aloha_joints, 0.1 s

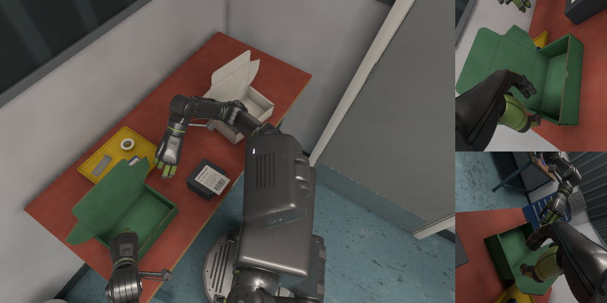R joints 43 45 -18 126 95 -88 -44, 382 -136 1088, 32 18 -93, -17 98 13, 34, tips 15 23 125, 24 72 126, 6 71 125, -10 40 66, -22 39 60. L joints 61 61 -58 129 72 -56 -12, 430 135 1032, 36 -3 -93, -30 94 -14, 38, tips 15 -21 124, 24 -73 125, 6 -73 125, -10 -40 66, -22 -39 60. Torso joints 457. Base. Camera 114 269 1969, 8 -50 -86, -98 -21 3
[1.068, 1.061, -1.021, 2.254, 1.252, -0.969, -0.210, 0.39, 0.015, -0.021, 0.124, 0.024, -0.073, 0.125, 0.006, -0.073, 0.125, -0.010, -0.040, 0.066, -0.022, -0.039, 0.060, 0.745, 0.784, -0.314, 2.193, 1.666, -1.532, -0.763, 0.35, 0.015, 0.023, 0.125, 0.024, 0.072, 0.126, 0.006, 0.071, 0.125, -0.010, 0.040, 0.066, -0.022, 0.039, 0.060, 0.457, 0.000, 0.000, 0.000]

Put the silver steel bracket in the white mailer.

[1.072, 1.053, -1.023, 2.256, 1.244, -0.977, -0.201, 0.39, 0.015, -0.020, 0.124, 0.024, -0.073, 0.125, 0.006, -0.074, 0.125, -0.010, -0.040, 0.065, -0.021, -0.039, 0.060, 0.737, 0.790, -0.306, 2.193, 1.671, -1.530, -0.769, 0.35, 0.015, 0.022, 0.125, 0.024, 0.072, 0.126, 0.006, 0.071, 0.126, -0.010, 0.040, 0.066, -0.021, 0.039, 0.060, 0.457, 0.007, 0.025, 0.060]
